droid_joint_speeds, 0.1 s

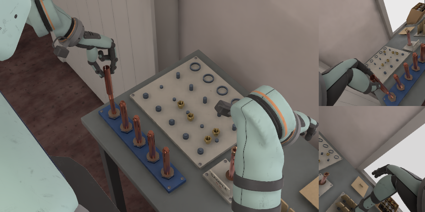R joints 31 13 -18 121 62 -142 86, 449 -130 269, 0 0 -100, 100 0 0, 81, tips 13 -10 103, 18 89 104, 3 90 105. L joints 64 94 -105 126 21 -21 99, 350 313 166, -5 -24 -97, -98 18 0, 5, tips 14 -26 105, 14 -49 106, 5 -38 53. Torso joints 377. Base. Camera 2 -404 998, 35 52 -78, 80 -61 -4

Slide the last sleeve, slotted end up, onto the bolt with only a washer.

[0.00, 0.00, 0.00, 0.00, 0.00, 0.00, 0.00, 0.00, 0.000, 0.000, 0.000, 0.000, 0.000, 0.000, 0.000, 0.000, 0.000, -0.62, -0.27, 0.40, -0.24, -0.60, -0.06, 0.43, 1.00, 0.000, 0.000, 0.000, 0.000, 0.000, 0.000, 0.000, 0.000, 0.000, 0.000, 0.000, 0.000, 0.00]
